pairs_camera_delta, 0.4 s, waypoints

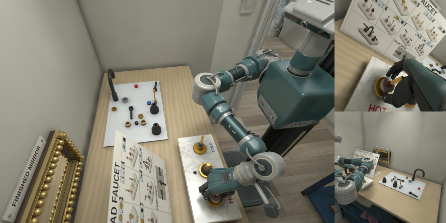R 164 289 590, 1 69 72, -100 -1 2, 39, tips 13 18 124, 24 72 125, 6 72 125, -10 43 56, -22 42 50. Base. Camera 717, -2 -67 -74

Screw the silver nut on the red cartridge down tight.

position x=+1 y=+1 z=+0 rotation rx=-0.3 ry=-21.7 rz=-22.7 grip=+1 thumb thumb_x=+2 thumb_y=+1 thumb_z=+0 index index_x=+0 index_y=+2 index_z=+0 middle middle_x=+0 middle_y=+2 middle_z=+0 ring ring_x=+0 ring_y=-4 ring_z=+6 little little_x=+1 little_y=-2 little_z=+8 | base forward=+0 left=+0 turn_left=+0.0
